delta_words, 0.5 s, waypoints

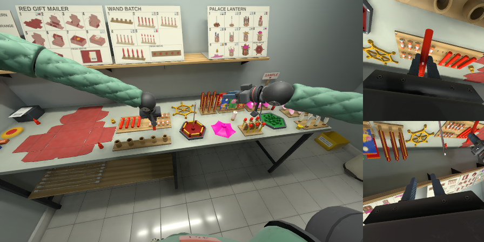R 236 311 547, -57 42 70, -78 0 -63, 36. L -178 495 572, -7 90 44, -99 0 -16, 19. Base. Camera 614, 0 67 75, 100 0 0

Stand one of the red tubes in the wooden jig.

R right 0 tipaway 0 L right 67 up 31 near 76 tipaway 34 tipleft 5 close 18 B500500500
